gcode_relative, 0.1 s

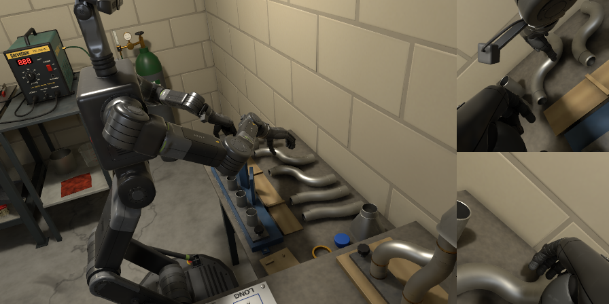R 567 87 72, 18 2 -98, 98 12 18, 53, tips 15 13 124, 21 81 125, 4 81 125, -13 82 122, -27 84 109. L 362 185 125, 0 0 -100, -100 7 0, 26, tips 15 -18 124, 15 -75 125, 6 -43 75, -10 -40 66, -21 -39 60. Base. Camera 69 -1062 876, 19 82 -53, 94 -31 -13

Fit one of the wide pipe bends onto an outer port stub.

T1 G91 G1 X0.7 Y0.4 Z-0.7 A0.1 B-0.3 C-0.1 S53.2
T2 G91 G1 X0.0 Y0.0 Z0.0 A0.0 B0.0 C0.0 S26.0
